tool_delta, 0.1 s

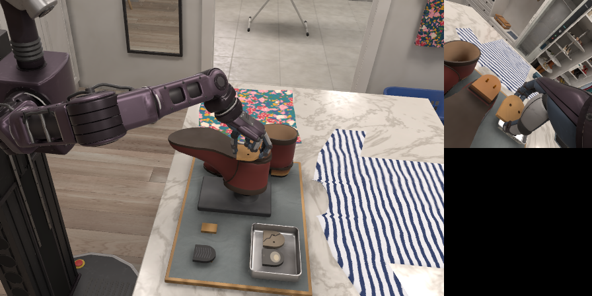R 89 618 800, 0 100 0, 100 0 -10, 48, tips 13 9 105, 21 69 105, 5 69 105, -8 35 47, -18 35 43. Base. Camera 1752, 2 61 79, 100 -4 0

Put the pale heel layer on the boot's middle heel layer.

R525518496499500500485t501527495i498486498m500485497r500500500l501499501
